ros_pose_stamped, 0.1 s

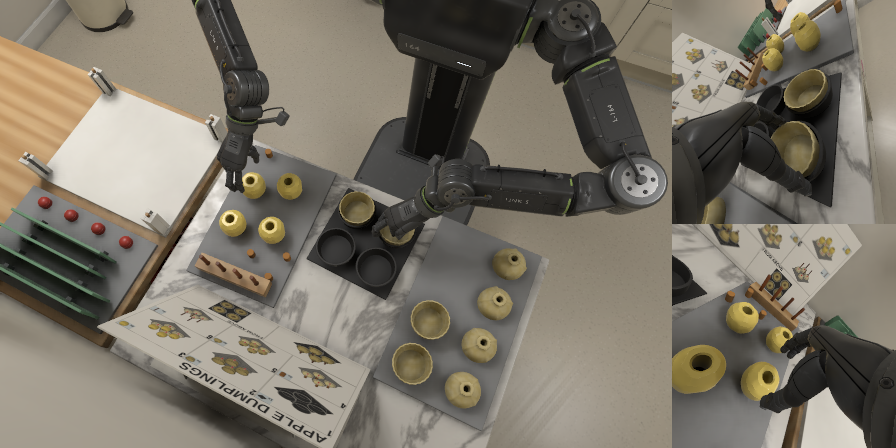R 501 -288 96, 0 0 -100, 100 0 0, 64, tips 13 1 104, 20 78 106, 5 78 105, -8 34 56, -17 32 50. L 456 55 44, 0 0 -100, -64 77 0, 81, tips 12 8 104, 20 -87 105, 5 -88 105, -9 -34 52, -18 -34 46. Base. Camera 839 145 1017, -31 -20 -93, -44 90 -5
right_pose: {position: {x: 0.5012, y: -0.2883, z: 0.0961}, orientation: {x: -0.707, y: -0.707, z: 0.001, w: 0.001}}
right_gripper: {position: 0.0639}
right_thumb: {thumb_x: 0.0128, thumb_y: 0.0011, thumb_z: 0.1044}
right_index: {index_x: 0.0196, index_y: 0.0777, index_z: 0.1056}
right_middle: {middle_x: 0.0052, middle_y: 0.0776, middle_z: 0.1051}
right_ring: {ring_x: -0.0082, ring_y: 0.0339, ring_z: 0.0556}
right_little: {little_x: -0.0175, little_y: 0.0324, little_z: 0.0500}
left_pose: {position: {x: 0.4556, y: 0.0554, z: 0.0442}, orientation: {x: -0.343, y: 0.939, z: 0.001, w: 0.001}}
left_gripper: {position: 0.0806}
left_thumb: {thumb_x: 0.0124, thumb_y: 0.0082, thumb_z: 0.1038}
left_index: {index_x: 0.0200, index_y: -0.0867, index_z: 0.1051}
left_middle: {middle_x: 0.0054, middle_y: -0.0883, middle_z: 0.1052}
left_ring: {ring_x: -0.0085, ring_y: -0.0337, ring_z: 0.0520}
left_little: {little_x: -0.0180, little_y: -0.0335, little_z: 0.0465}
base: {forward: 0.0000, left: 0.0000, turn_left: 0.000}

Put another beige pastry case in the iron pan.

right_pose: {position: {x: 0.5013, y: -0.2885, z: 0.0960}, orientation: {x: -0.707, y: -0.707, z: 0.001, w: 0.000}}
right_gripper: {position: 0.0636}
right_thumb: {thumb_x: 0.0129, thumb_y: 0.0013, thumb_z: 0.1044}
right_index: {index_x: 0.0196, index_y: 0.0774, index_z: 0.1056}
right_middle: {middle_x: 0.0052, middle_y: 0.0772, middle_z: 0.1052}
right_ring: {ring_x: -0.0082, ring_y: 0.0339, ring_z: 0.0561}
right_little: {little_x: -0.0177, little_y: 0.0329, little_z: 0.0494}
left_pose: {position: {x: 0.4557, y: 0.0560, z: 0.0467}, orientation: {x: -0.343, y: 0.939, z: 0.001, w: 0.001}}
left_gripper: {position: 0.0804}
left_thumb: {thumb_x: 0.0125, thumb_y: 0.0092, thumb_z: 0.1036}
left_index: {index_x: 0.0201, index_y: -0.0889, index_z: 0.1040}
left_middle: {middle_x: 0.0053, middle_y: -0.0886, middle_z: 0.1052}
left_ring: {ring_x: -0.0086, ring_y: -0.0328, ring_z: 0.0532}
left_little: {little_x: -0.0180, little_y: -0.0335, little_z: 0.0485}
base: {forward: 0.0000, left: -0.0001, turn_left: 0.000}
